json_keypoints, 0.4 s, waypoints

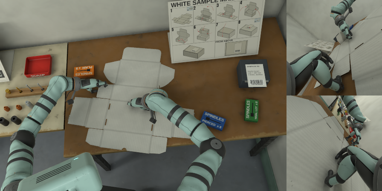R 563 -38 1, 15 -1 -99, 17 98 2, 24, tips 13 13 90, 13 64 91, 5 37 62. L 635 155 12, 17 -41 -90, -33 84 -44, 27, tips 12 -11 91, 13 -65 91, 5 -36 62. Base. Camera 80 -236 1189, 41 14 -90, 14 -99 -9
{"right": {"points": [545.3, -37.6, 119.3, 558.9, -60.2, 0.1, 566.6, -16.5, 1.0], "thumb": [12.7, 13.5, 90.2], "index": [13.4, 64.4, 90.9], "middle": [4.9, 36.5, 62.5]}, "left": {"points": [615.4, 203.2, 120.0, 627.5, 174.3, 1.8, 643.1, 134.8, 22.5], "thumb": [12.3, -11.1, 91.1], "index": [13.3, -65.3, 91.4], "middle": [5.0, -36.4, 62.5]}, "base": [0.0, 0.0, 0.000]}

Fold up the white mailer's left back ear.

{"right": {"points": [545.4, -38.2, 108.8, 558.3, -62.4, -10.5, 566.6, -15.3, -9.6], "thumb": [15.7, 11.4, 91.2], "index": [12.5, 66.9, 92.9], "middle": [4.9, 36.5, 61.7]}, "left": {"points": [616.2, 198.8, 128.2, 631.4, 160.6, 14.4, 641.2, 135.7, 28.1], "thumb": [15.3, -16.6, 89.5], "index": [13.3, -65.1, 91.8], "middle": [5.0, -36.4, 61.7]}}
